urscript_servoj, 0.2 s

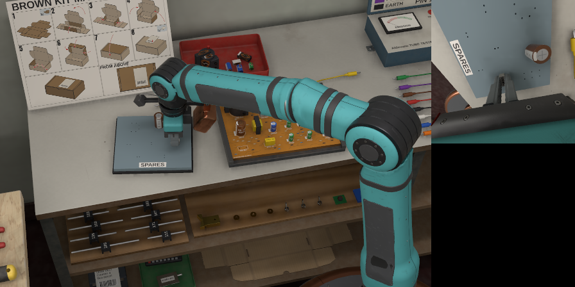R joints -46 7 104 0 68 143, 514 466 836, 0 0 -100, 99 -13 0, 9. Camera -687 559 2287, 62 -10 -77, -16 -99 1
servoj([-0.7981, 0.1281, 1.8224, 0.0009, 1.1875, 2.4994])
rq_move(235)

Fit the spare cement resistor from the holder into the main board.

servoj([-0.7803, 0.0901, 1.8368, 0.0010, 1.2125, 2.4642])
rq_move(255)
